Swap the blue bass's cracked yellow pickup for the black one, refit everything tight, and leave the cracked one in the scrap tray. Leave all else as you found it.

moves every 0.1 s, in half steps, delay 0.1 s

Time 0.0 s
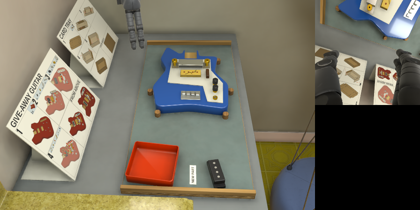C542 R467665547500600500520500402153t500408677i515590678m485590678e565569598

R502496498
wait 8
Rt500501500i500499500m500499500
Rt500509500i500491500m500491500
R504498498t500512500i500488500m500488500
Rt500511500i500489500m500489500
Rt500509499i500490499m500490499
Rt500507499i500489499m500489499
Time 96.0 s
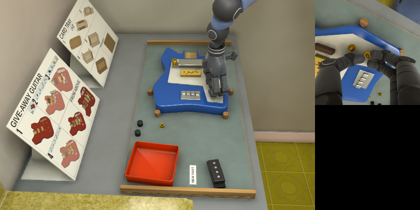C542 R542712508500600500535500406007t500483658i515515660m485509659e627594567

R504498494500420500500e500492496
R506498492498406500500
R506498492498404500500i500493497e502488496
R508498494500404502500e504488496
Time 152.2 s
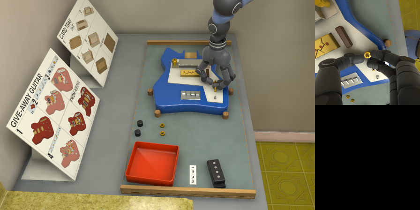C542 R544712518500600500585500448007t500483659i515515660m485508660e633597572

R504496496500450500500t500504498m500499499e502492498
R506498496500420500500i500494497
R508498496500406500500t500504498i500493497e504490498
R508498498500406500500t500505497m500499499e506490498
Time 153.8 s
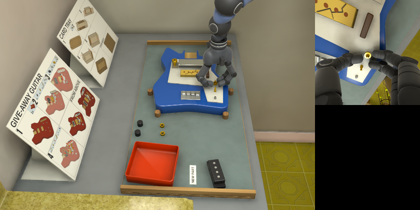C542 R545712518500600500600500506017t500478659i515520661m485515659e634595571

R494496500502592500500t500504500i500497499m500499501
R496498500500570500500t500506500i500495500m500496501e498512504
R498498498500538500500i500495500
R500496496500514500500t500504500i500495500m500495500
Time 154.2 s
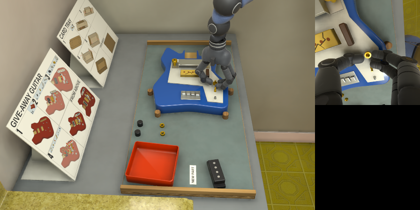C542 R544712518500600500586500450011t500483659i515517660m485515660e633596571

R502496496500504500500t500499500i500498500m500495500
R502498496i500500499m500495500
Rm500495500
Rt500502499i500498499m500500499
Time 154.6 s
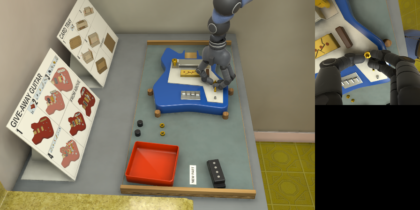C542 R544712518500600500585500447008t500482659i515515660m485510660e633597572

Rt500505498i500496499m500499499
R500496498500496500500t500506497i500495498m500499498
R502496498500488500500
R504498496500468500500i500494498m500498499
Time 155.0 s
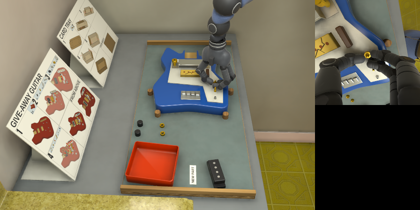C542 R544712518500600499587500450006t500483659i515516660m485508659e633597571

R506498496500436500500
R508496496500412502500t500506496i500493497e504490496
R508498498500404502500t500507496i500492497m500499499e506486496
R508498498500406500500e506490498
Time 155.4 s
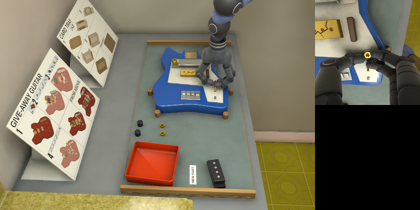C542 R545712518500600500600500497006t500483659i515516660m485507658e634594571

R506498500500406500500e506494500
R506498500498408500500t500506497i500494497
R504498500498430500500t500502499i500497499
R502498500500458502500t500499500i500501500m500501500e504496500
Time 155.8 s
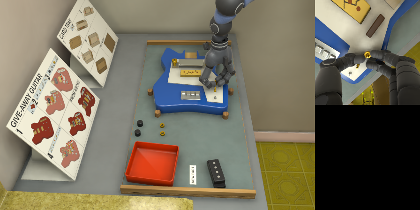C542 R546712518501600499576500565005t500483659i515516660m485506657e635592570

R502498500500488502500t500498500i500502500m500502500
R500498498500516500500t500496500i500503500m500504500
R498498496500548500500t500495500i500505500m500505500
R496496494502578500500t500497500i500503500m500509502
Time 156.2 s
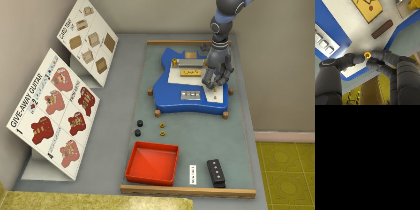C542 R546712518500600499578500562010t500481659i515518661m485509657e635593570

R496496494502592498500i500501500m500508502e494514504
R496498496500594498500t500501500m500507502
R494498496502594500500e496514504
R494496498502596500500
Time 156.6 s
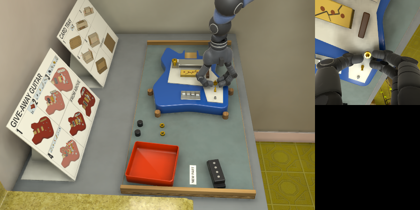C542 R545712518500600499600500499017t500479659i515520661m485517659e634595571

R496496498502586500500t500507500i500494500m500496501
R498498500500556500500e500510504
R500498498500528500500m500495500
R500496498500510500500t500499499i500499499m500495499
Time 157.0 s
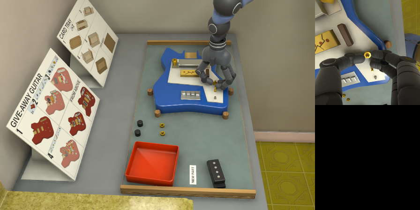C542 R544712518500600500585500448009t500484660i515516661m485514660e633597571

R502498496m500495500
Rm500495500
Rm500495501
R500496498500498500500t500502499i500499499m500500499
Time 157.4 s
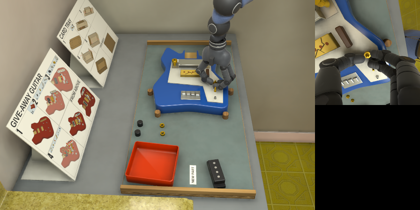C542 R544712518500600500585500447008t500482659i515515660m485510660e634597572

R502496498500488500500t500504498i500497498m500499498
R502496496500470500500t500506497i500495498m500498497
R504498496500440500500t500505498m500499499
R506498496500414500500t500506497m500498499e504490498
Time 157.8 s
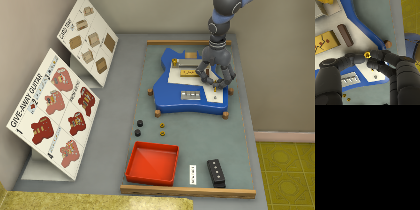C542 R544712518500600500592500462005t500484658i515515660m485508658e634596571

R508498496500406502500i500494498
R508498498500406502500t500506497e506490498
R508498500500406500500i500493498m500499500e504490498
R508498500500406500500i500494498e504490498
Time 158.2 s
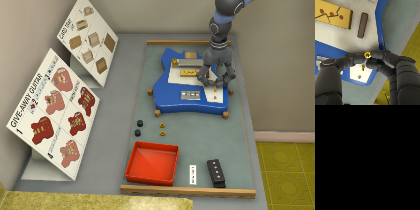C542 R545711518500600500595500530005t500484658i515516660m485506658e634593570

R506498500498426500500t500502499i500497499e506494500
R504498500498454500500t500499500i500500499m500501500
R502498500500486500500t500498500i500502500m500503500
R500498498502512500500t500496500i500504500m500504500
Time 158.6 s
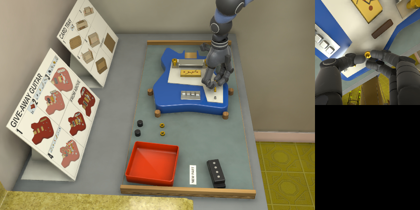C542 R546711518500600500572500570006t500483659i515516660m485507658e635591570

R498498496502546500500t500495500i500505500m500505500
R496498494500576500500t500497500i500503500m500507501
R496496494500592500500i500501500m500508501e498516506
R496496496502594500500i500499500m500507502
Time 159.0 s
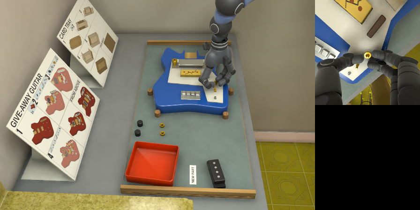C542 R546712518500600499593500536015t500479659i515520660m485513658e634594571

R494496496502594500500e496514504
R494498498500596500500
R496498500500588500500t500506500i500496500m500496500e498514504
R498498500502560500500i500495500
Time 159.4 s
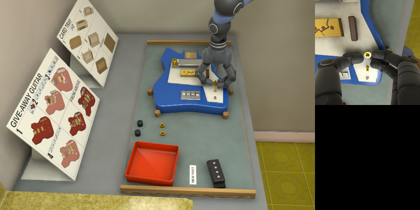C542 R544712518500600500594500466017t500479659i515519660m485518660e634596572

R498496496502530500500m500495500
R500496496500512500500t500499500i500495500m500496500
Ri500501500m500496501
Ri500501500m500495501
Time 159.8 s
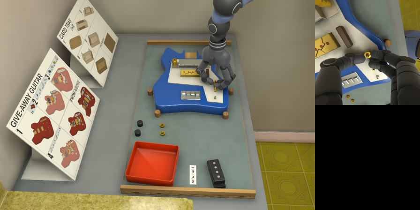C542 R544711518500600500584500446009t500483659i515515661m485512660e634597572

Rm500495500
R500498496500496500500t500502499i500498499m500500499
R502498496500488500500t500504498i500496498m500500498
R502498496500474500500t500505498i500495498m500500498
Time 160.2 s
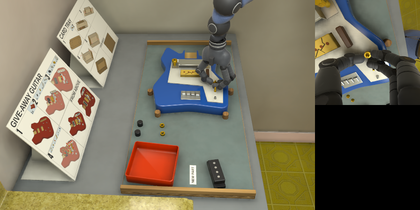C542 R544712518500600500586500448007t500483658i515516660m485509660e633597572

R504496496500444500500t500503499i500496499m500499499
R506496496500416500500t500503499e504492498
R508498498500404500500t500504498i500495498m500499500
R508498498500406500500e504490498
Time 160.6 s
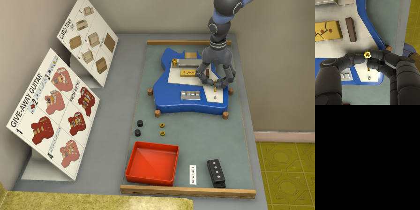C542 R545711518500600500600500494006t500484658i515516660m485508658e634595571

R508498500498406500500t500505497i500494497m500498499e506488498
R506498502498406500500t500506497e506490498
R504498502500424502500t500503499i500497499m500499500
R502498500500452502500t500499500i500500501m500501500
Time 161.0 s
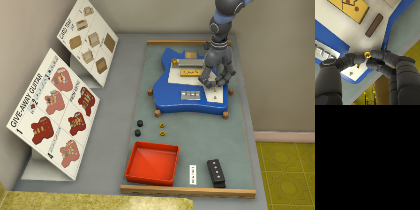C542 R546711518500600500577500563005t500484658i515516660m485507658e635592570

R502498500500482500500t500498500i500501500m500503501
R500498498500510500500t500496500i500503500m500505501
R498498496500542500500t500495500i500505500m500505501
R498496494502572500500m500504500e496510504
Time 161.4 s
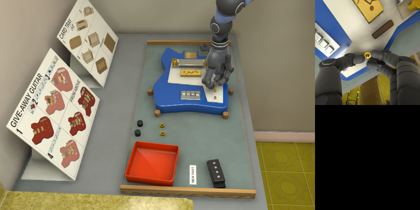C542 R546712518500600500577500564010t500481659i515517660m485510659e635593571

R496496494502590500500t500499500i500501500m500507500
R494496494500594500500m500506501e496514504
R494498498500596498500m500505501
R494496498502596498500m500503501
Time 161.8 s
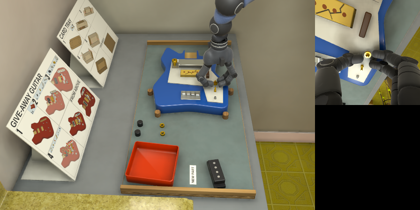C542 R545711518500600500600500494017t500479659i515520661m485517659e634595571

R496498498502590500500t500505500i500495500m500496501e496516504
R498498498500562500500t500506500
R500496498500532500500i500494500m500495500
R500496498500512500500t500501500i500494500m500495500
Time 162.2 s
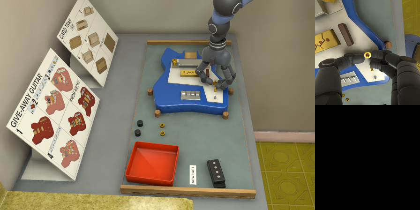C542 R544711518500600500586500449010t500483659i515516661m485514660e633597571

Rt500499499i500499499m500495499
Rm500495500
Rt500501499i500497498m500500499
Rt500504498i500495498m500499499
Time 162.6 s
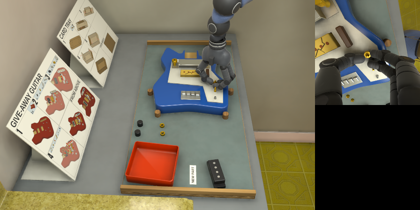C542 R544711518500600499585500447007t500483658i515515661m485509660e633597572

R502498496500490500500t500506497i500493497m500498498
R502498496500476500500t500505498i500494498m500498499
R504498496500446500500t500503499i500496498m500501500e500494498
R506498496500418502500i500495498m500501501
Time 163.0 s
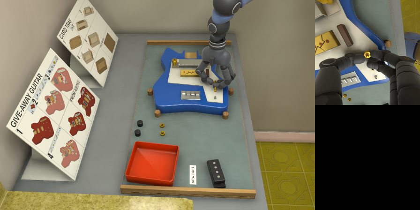C542 R544711518500600500594500466006t500483658i515515661m485508659e633596571

R508498496500406502500m500501500e506490498
R508498500500406500500t500504498i500494497m500499499e506488498
R506498500500406500500e504490498
R506498500498406500500t500505497i500493497m500498499
